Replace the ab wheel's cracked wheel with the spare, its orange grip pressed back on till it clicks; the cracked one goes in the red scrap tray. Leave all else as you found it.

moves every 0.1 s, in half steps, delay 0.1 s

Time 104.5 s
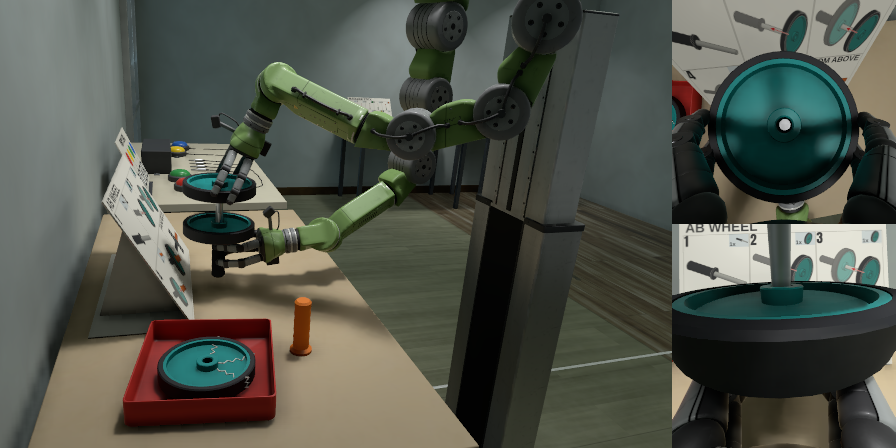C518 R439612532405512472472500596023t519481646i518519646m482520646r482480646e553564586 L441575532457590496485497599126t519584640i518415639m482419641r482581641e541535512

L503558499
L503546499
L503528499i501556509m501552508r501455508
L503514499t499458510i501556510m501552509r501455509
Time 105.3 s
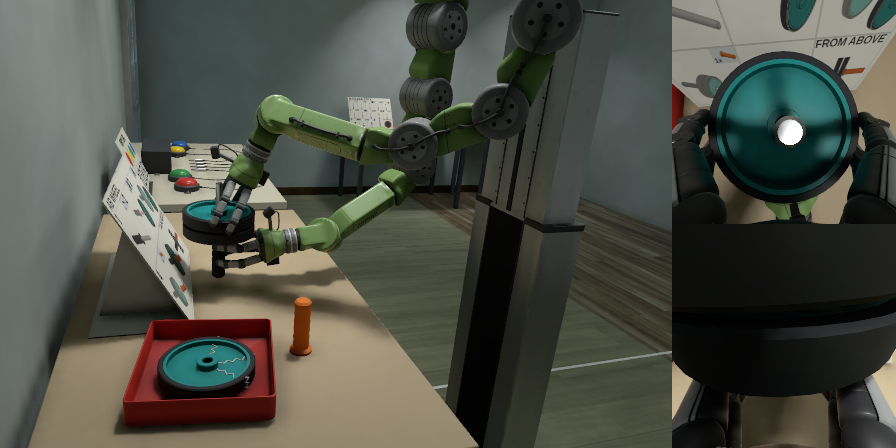C518 R439612532405512472472500596023t519480646i518519646m482520646r482480646e553563586 L441590532456590496485497599126t519585640i518415639m482419641r482581641e542539511

Lt499469509i501542510m501539509r501467508
Lt499490504i500513506m500513505r500489504
L504494500t500501500i500499500m500499500r500501500
L505480498t500501499i500499499m500499499r500501499
L504460500t500501499i500499498m500499499r500501499
L503434499t500501499i500498498m500498499r500501499
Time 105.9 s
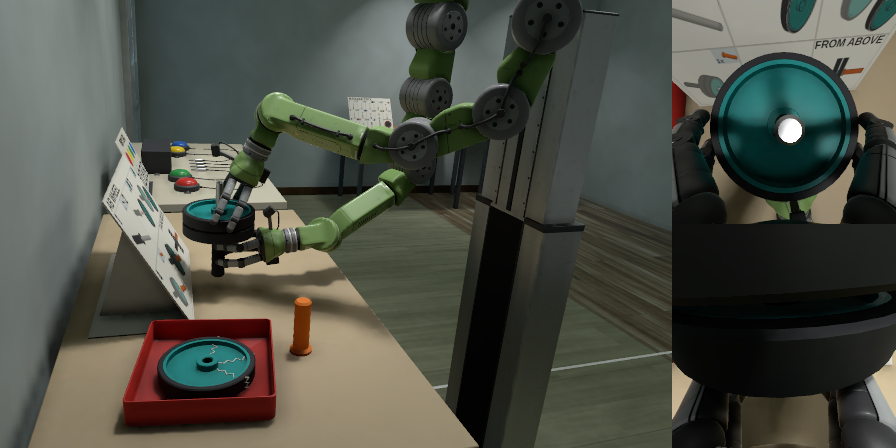C518 R439612532405512472472500596023t519481646i518519646m482520646r482480646e553564586 L441586532456590496485497599126t519586639i518414638m482417640r482584639e542538511

L504416500t500506496i500493496m500493496r500507497
L507410499t500511491i500487492m500486492r500515492
L505416498t499511491i500487492m500484491r500515491
L504436500t499506494i500492495m500490494r500510493
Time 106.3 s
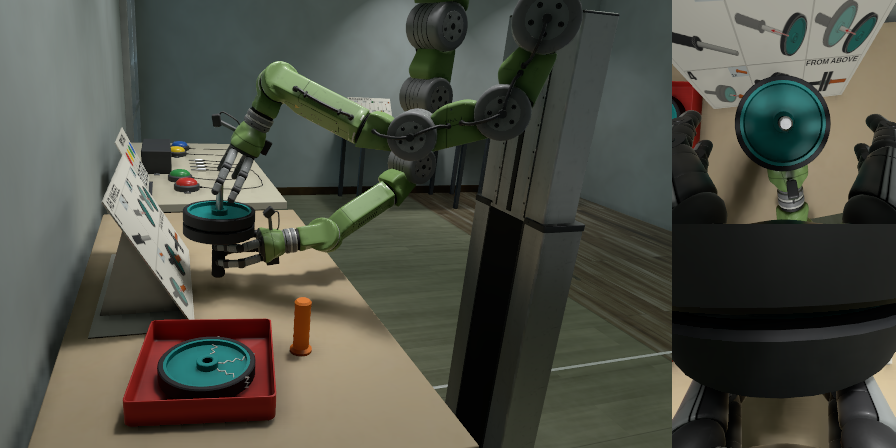C518 R439612532405512472472500596023t519481646i518519646m482520646r482480646e553563586 L441570532456590497486497599126t519595632i518404633m482407635r482594634e541534512

L504458500i500498498m500498498r500503497
L503480499i500502501r500499500
hold
L503498499t500500501r500502499
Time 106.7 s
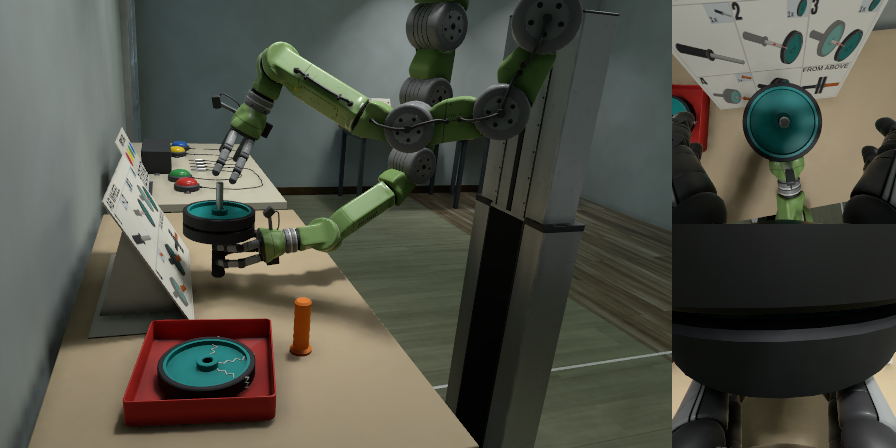C518 R439612532405512472472500596023t519481646i518519646m482520646r482480646e553563586 L441563532456590496485497599126t518599629i518402631m482402631r482597632e539531512

hold
L505496498t500497503i500503502m500503502r500496502
L511490489498496504500t500491507i500509506m500509506r500489507
L521484476494492509500t500486510i500513508m500513508r500488508
L536490459492488514500t500487509i500511507m500511507r500489507
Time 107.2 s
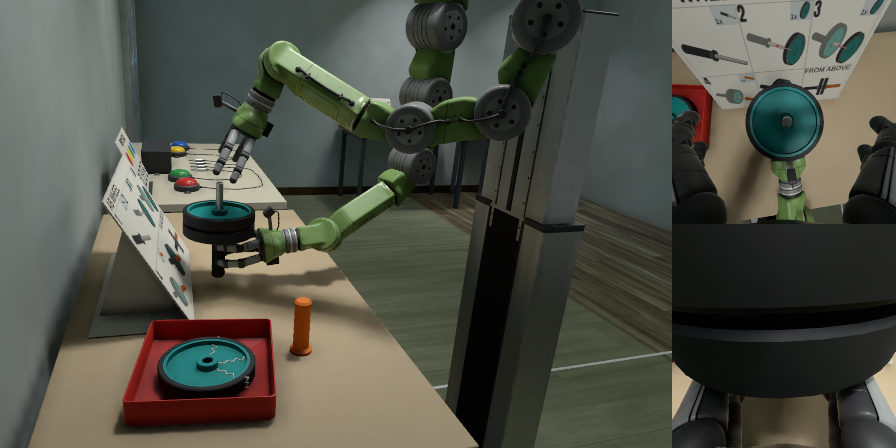C518 R439612532405512472472500596023t519481646i518519646m482520646r482480646e553564586 L443561529454589494483498598126t518590636i518410637m482410636r482590637e542532512

L551498443488482519500t500490507i500510506m500510506r500489507
L561508434487478523500t500491506i500511507m500511507r500488507
L566514434483478526500t500491506i500511507m500511507r500489506
L569524435483476526500t500492503i500510504m500511504r500489503
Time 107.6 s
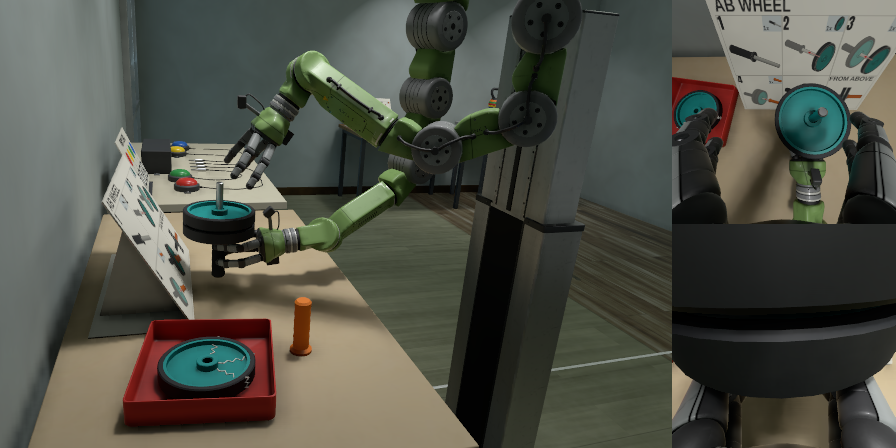C518 R439612532405512472472500596023t519481646i518519646m482520646r482480646e553564586 L454562516442579479469503595126t518577645i518423645m482422645r482576645e558542507

L570530440483476526500t500493502i500512502m500512502r500490502
L573536443483476526500t500494500i500512500m500511500r500488500
L574538446483476526500t500495500i500511500m500512500r500488500
L575544448483476526500t500495500i500511500m500512500r500488500
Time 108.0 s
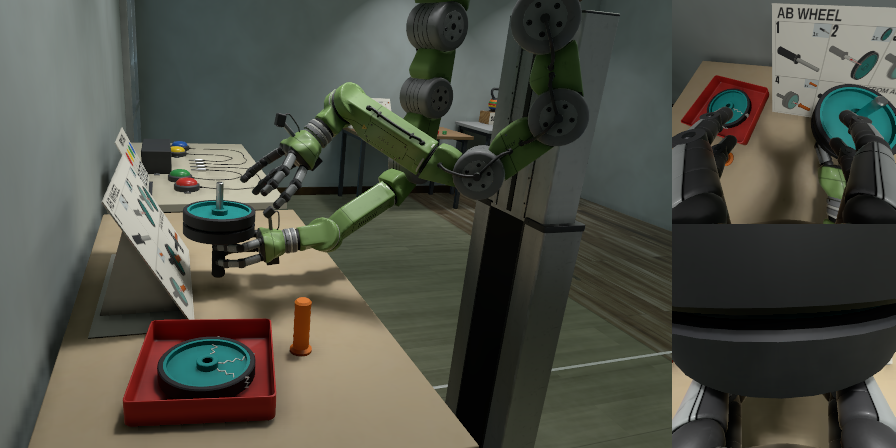C518 R439612532405512472472500596023t519481646i518519646m482520646r482480646e553563586 L467568505435566462454506589117t518569647i518436647m482436647r482563647e574550503

L576550451483474526500t500491500i500512500m500512500r500488500
L579556454482474527500t500490500i500512500m500512500r500488500
L578560456482476527500t500490500i500512500m500512500r500488500
L575566459483478526500t500491500i500512500m500512500r500488500
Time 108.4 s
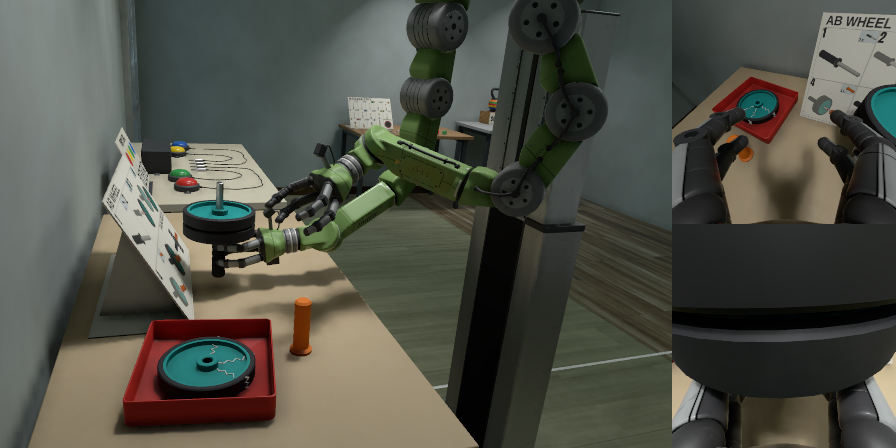C518 R439612532405512472472500596023t519481646i518519646m482520646r482480646e553563586 L483578495433547443438506578091t518558647i518450647m482451647r482548647e592555496

L572574460484478524500t500491500i500512500m500512500r500489500
L568580461485478522500t500491500i500505500m500505500r500495500
L559584461487480521500t500490500i500505500m500504500r500496500
L542582465490484515500t500490500r500498500
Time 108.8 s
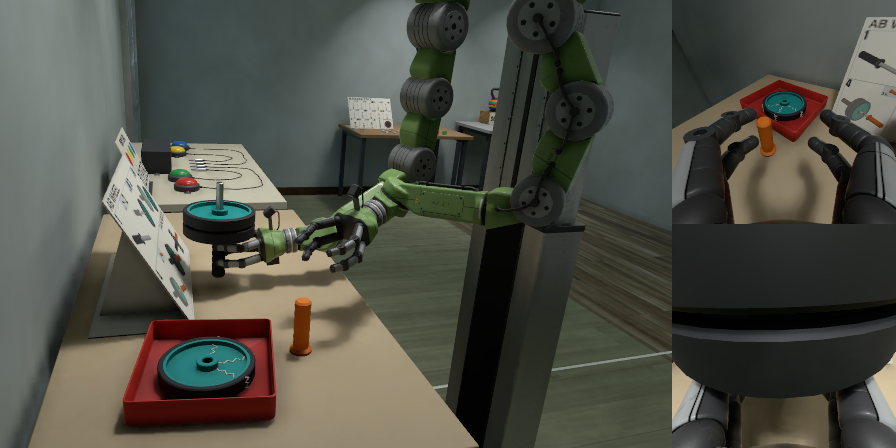C518 R439612532405512472472500596023t519481646i518519646m482520646r482480646e553563586 L499596484437527427425501566067t518545647i518462647m482462647r482538647e601558489

L525574471493490512500t500499500i500501500
L509556478495494507500t500493499i500514498m500514498r500486498
L500534485t500498500i500501500m500501500r500499500
L499516493t500495499i500504499m500504499r500496499
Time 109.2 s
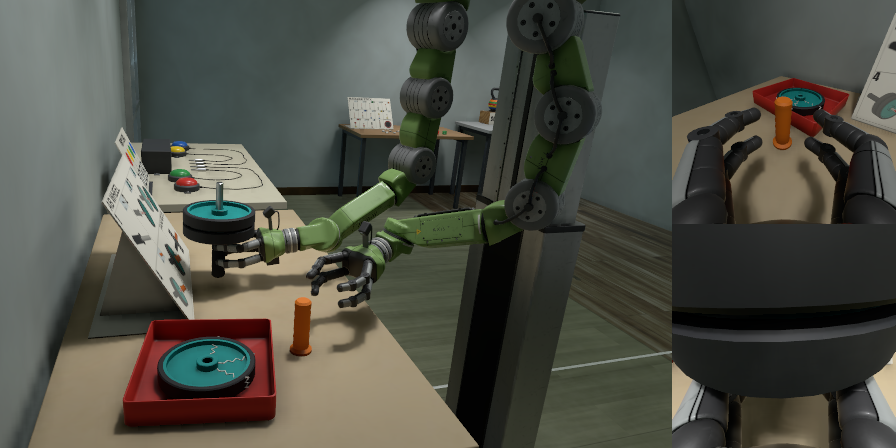C518 R439612532405512472472500596023t519481646i518519646m482520646r482480646e553563586 L502608480439520423421500562053t518538646i518469646m482469646r482530646e599560491

Lt500499500i500494501m500494501r500507501
hold
hold
Li500498500
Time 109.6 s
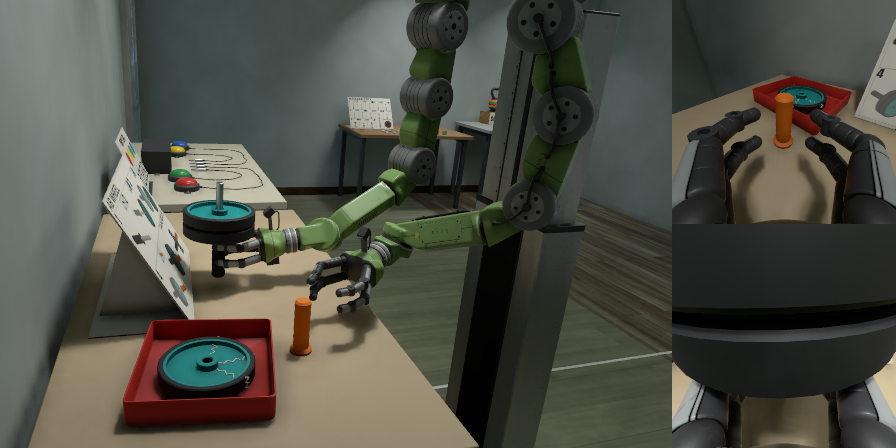C518 R439612532405512472472500596023t519481646i518519646m482520646r482480646e553563586 L502609479439520423421500562055t518536646i518465647m482465647r482535647e598560492

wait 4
L502498501
hold
hold
L496508494t500495500i500505500m500505500r500495500
L487518484
L479524472502498501500t500495500i500505500m500505500r500495500
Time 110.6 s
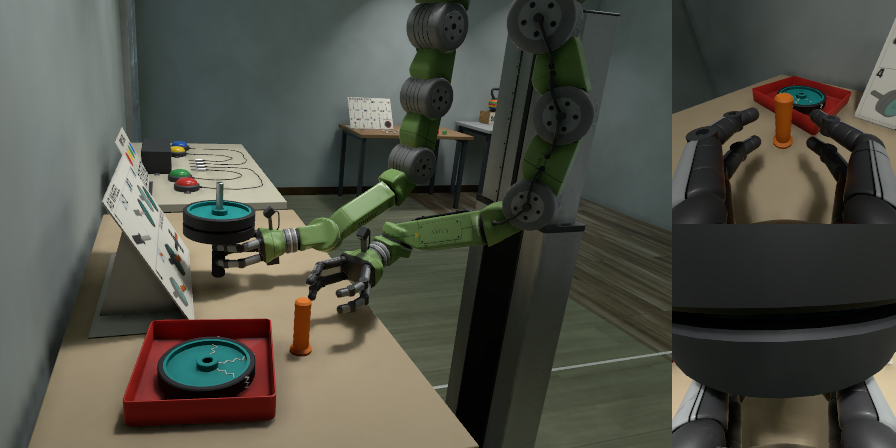C518 R439612532405512472472500596023t519481646i518519646m482520646r482480646e553563586 L501611478439520423421500562052t518534646i518466647m482466647r482534647e597561493

L474526463t500497500i500505499m500505499r500495499
L471520460t500491498i500514497m500514497r500486497
L471514460t500499500i500501500m500501500r500499500
L477508467i500497501m500496501r500503501
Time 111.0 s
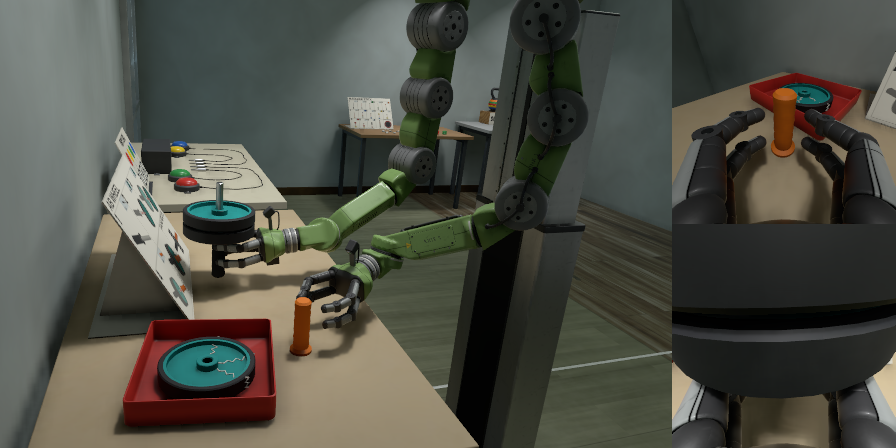C518 R439612532405512472472500596023t519481646i518519646m482520646r482480646e553563586 L495615471440521423421499561039t518528646i518473646m482474646r482527646e594561495

L487504478t500504501
L496500490
L499500497m500499500
hold
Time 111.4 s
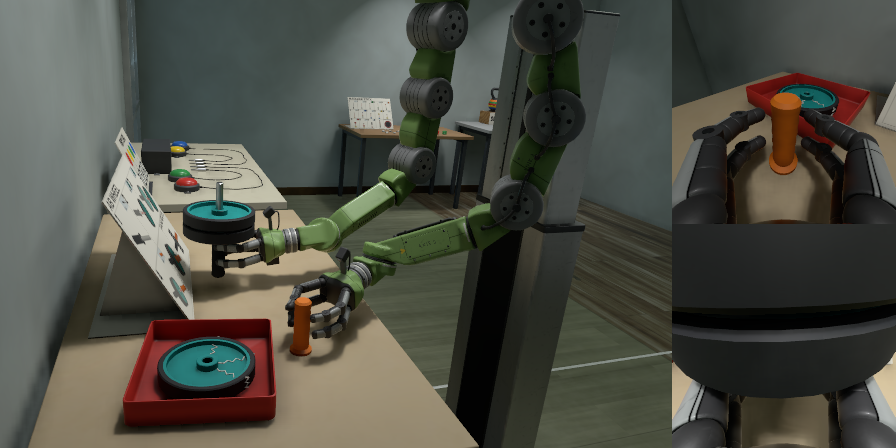C518 R439612532405512472472500596023t519481646i518519646m482520646r482480646e553563586 L492617466440521423421499561043t518530646i518471647m482470647r482529647e591562496

L502498501
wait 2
L502496501t500495500i500505500m500505500r500495500
L502494501
Lt500495500i500505500m500505500r500495500
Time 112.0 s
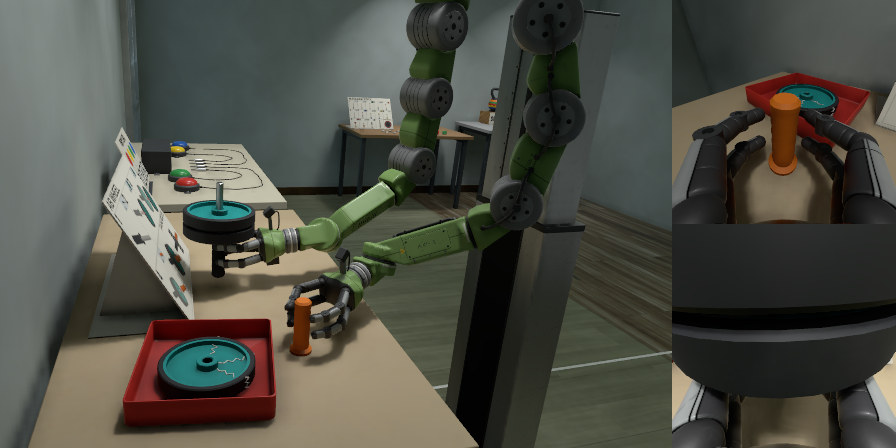C518 R439612532405512472472500596023t519481646i518519646m482520646r482480646e553563586 L491617466440521423421499561041t518529646i518471647m482471647r482529647e591562496

Lt500496500i500505500m500505500r500495500
Lt500496500i500505500m500505500r500495500
Lt500496500i500505500m500505500r500495500
Lt500496500i500505500m500505500r500495500
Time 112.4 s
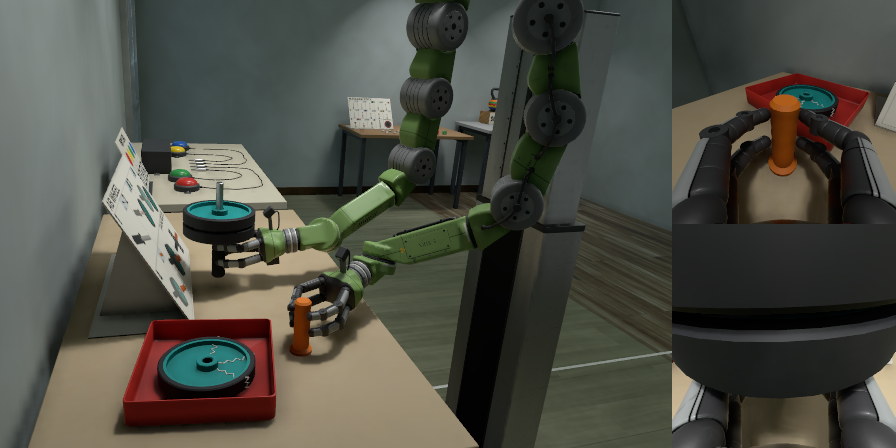C518 R439612532405512472472500596023t519481646i518519646m482520646r482480646e553563586 L491616466440521423421499561028t518522646i518478647m482478647r482522647e592561496

L504494502t500494498i500510497m500509497r500490497
L504480502t500482493i500528488m500527488r500473488
L502464501t500471485i500542475m500541476r500459475
L502442501t500469483i500544472m500544473r500456472
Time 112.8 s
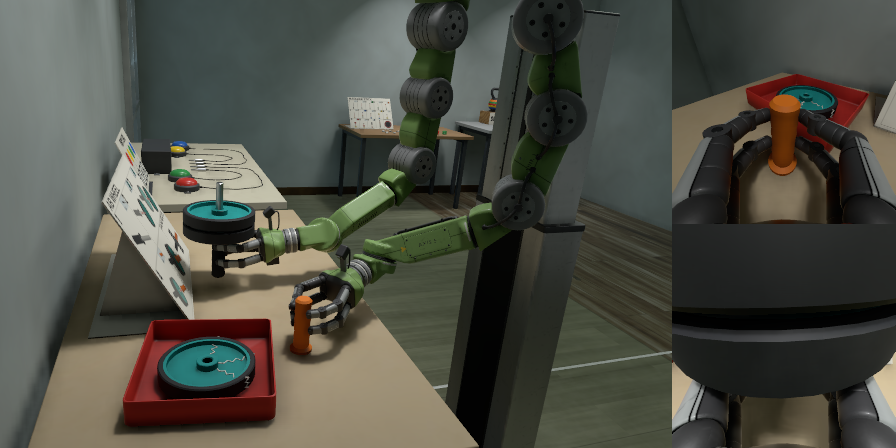C518 R439612532405512472472500596023t519481646i518519646m482520646r482480646e553563586 L491614466440521423421499561024t518520646i518480647m482480646r482520647e593561496

L498422506498502499500
L491410518498506499500
L482402529499508502500r500458474
L471404540499512502500
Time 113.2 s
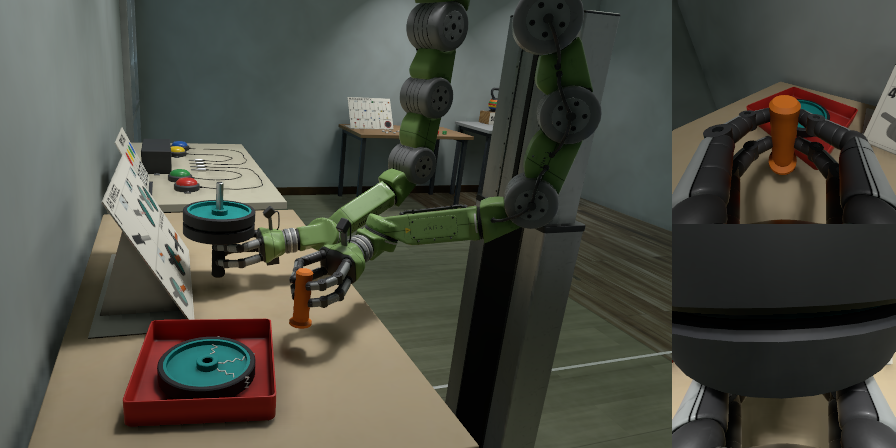C518 R439612532405512472472500596023t519481646i518519646m482520646r482480646e553563586 L490600468439522424422500563022t518519645i518481646m482481646r482519646e598559494

L465412549499514502500
Ri501457474m501456473r501544472 L460420557499518502500
L456424562499520502500
L451430567499520502500
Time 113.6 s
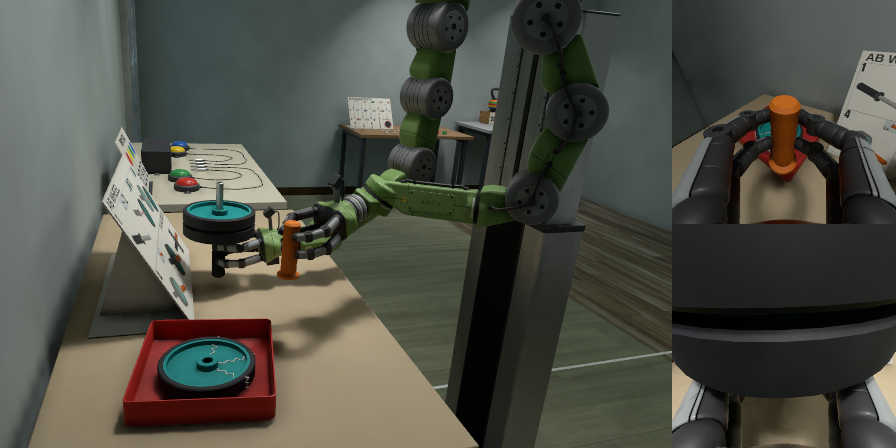C518 R439612532405512472472500596023t519481646i518519646m482520646r482480646e553563586 L481579479429521432431499572022t518519645i518481646m482481646r482519646e596557494

L450436570499522502500
L448442574499524502500
L448444574499524502500
L446448575500524500500
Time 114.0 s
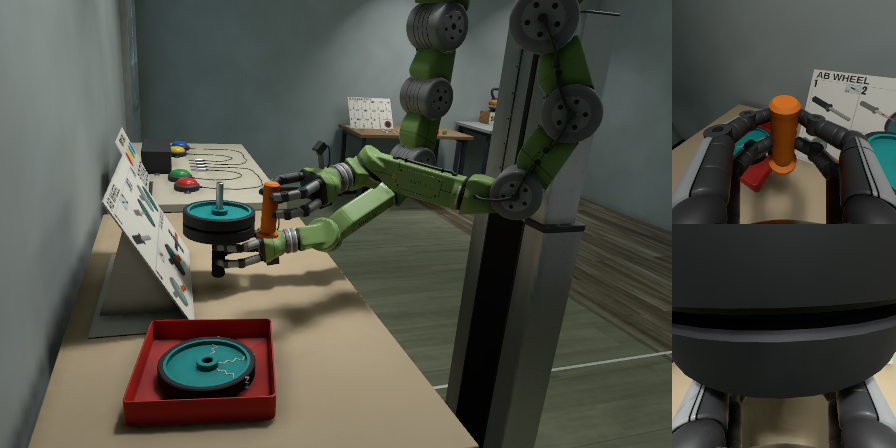C518 R439612532405512472472500596023t519481646i518519646m482520646r482480646e553563586 L471567493421520443441499581022t518519645i518481646m482481646r482519646e591556496

L446452575500526500500
L445452577499526502500
L445456577499526502500
L442460578500526500500
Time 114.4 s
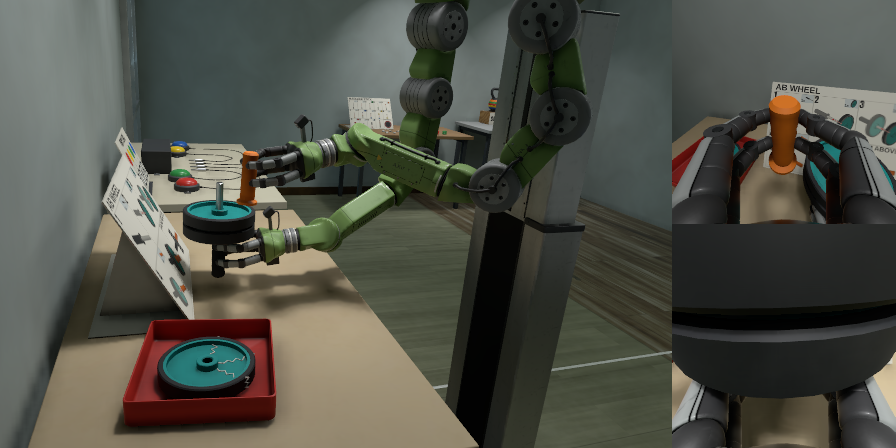C518 R439612532405512472472500596023t519481646i518519646m482520646r482480646e553563586 L458557509412519457456500590022t518519645i518481646m482481646r482519646e581555501

L444464579500526500500
L449470572502524501500
L456480560502522501500
L471496540500516500500
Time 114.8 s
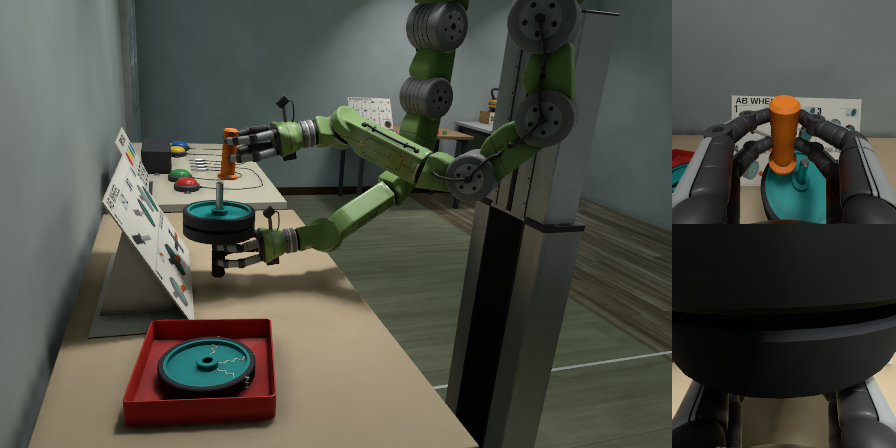C518 R439612532405512472472500596023t519481646i518519646m482520646r482480646e553563586 L444549528405519475474499597022t518519645i518481646m482481646r482519646e569551508

L487508521
L497516507500504500500
L502516501
hold
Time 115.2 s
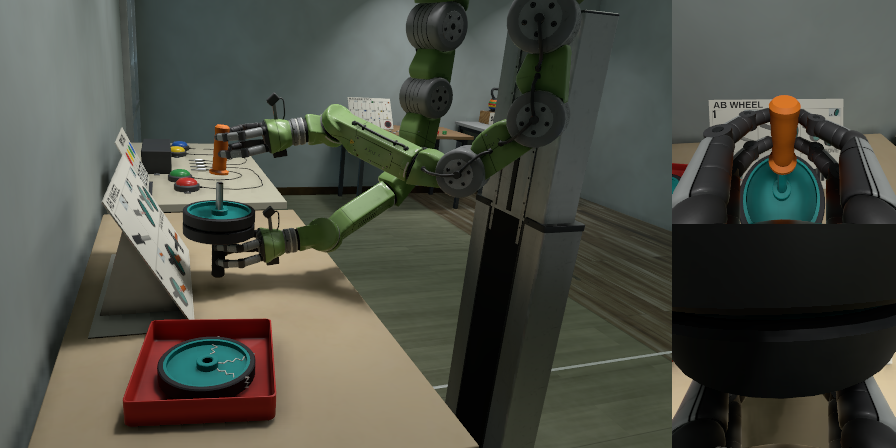C518 R439612532405512472472500596023t519481646i518519646m482520646r482480646e553563586 L440550532404519480479500598022t518519645i518481646m482481646r482519646e568551509

L504502500
hold
hold
hold
